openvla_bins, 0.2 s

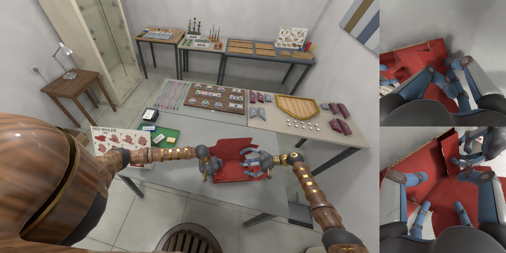R 366 241 981, -79 20 58, -16 -98 13, 104, tips 0 -62 179, 61 0 179, 0 61 179, -63 -3 179. L 156 308 1001, 33 60 73, -80 58 -12, 50, tips 0 18 179, -26 0 113, 4 -52 177, -27 -1 179. Base. Camera 1030, 0 -64 -77

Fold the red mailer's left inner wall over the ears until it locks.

132 122 120 133 111 119 157 128 127 128 130 128 128 128 130 128 123 128 127 128 128 128 128 128 128 65 128 128 128 128 128 128 128 128 128 125 132 129 128 128 128
